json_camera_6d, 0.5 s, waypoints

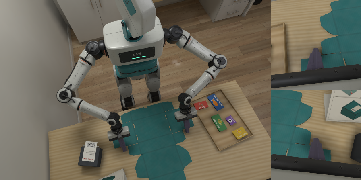R -71 382 1109, 21 84 50, -96 27 -4, 0. L 340 269 1129, 21 84 50, -96 27 -5, 0. Base. Camera 1174, -7 -43 -90
{"right": {"position": [-0.071, 0.382, 1.109], "rotation": [0.171, 0.475, -0.863, -0.963, 0.265, -0.045], "gripper": 0.000}, "left": {"position": [0.340, 0.269, 1.129], "rotation": [0.181, 0.474, -0.862, -0.961, 0.272, -0.052], "gripper": 0.000}, "base": [0.000, 0.000, 0.000]}

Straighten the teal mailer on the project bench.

{"right": {"position": [-0.087, 0.389, 1.113], "rotation": [0.283, 0.441, -0.852, -0.917, 0.385, -0.105], "gripper": 0.000}, "left": {"position": [0.301, 0.227, 1.158], "rotation": [0.283, 0.440, -0.852, -0.916, 0.387, -0.105], "gripper": 0.000}, "base": [0.000, 0.000, 0.001]}
